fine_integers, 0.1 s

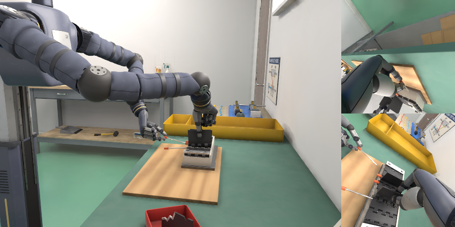R 625 -17 107, 1 4 -100, 22 97 4, 0, tips 16 39 125, 17 52 126, 7 45 63, -10 43 56, -22 41 51. L 469 132 48, 93 -10 -35, 33 63 70, 0, tips 15 -37 125, 16 -56 126, 6 -44 66, -10 -42 59, -21 -40 55. Base. Camera 630 -1007 373, -11 97 -19, 99 12 1
62526,-1699,10655,3557,31197,695,0,1574,3852,12450,1658,5167,12563,666,4480,6295,-1016,4270,5581,-2171,4136,5092,46857,13234,4834,8985,17376,4924,0,1541,-3720,12483,1606,-5565,12578,624,-4414,6632,-964,-4166,5863,-2112,-4033,5465,0,0,0

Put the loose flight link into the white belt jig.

62586,-1587,10638,3458,31470,605,0,1763,4856,12179,1763,4514,12352,667,4488,6295,-1052,4221,5630,-2129,4134,5095,46812,13229,4852,8983,17374,4924,0,1646,-4415,12278,1707,-4943,12374,617,-4405,6609,-976,-4135,5864,-2134,-4031,5425,-21,0,0
